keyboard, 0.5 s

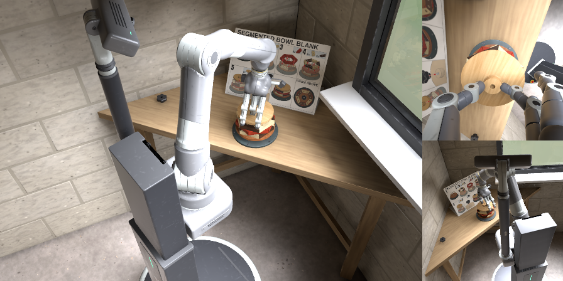R 110 1207 1247, -6 100 2, -28 1 -96, 31, tips 0 -28 175, 30 95 176, 0 26 177, -30 95 176. Base. Camera 1355, -4 75 66, 100 6 0

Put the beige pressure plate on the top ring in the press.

> d1 f11 x15 thumb 0 -1 1 index 0 -1 0
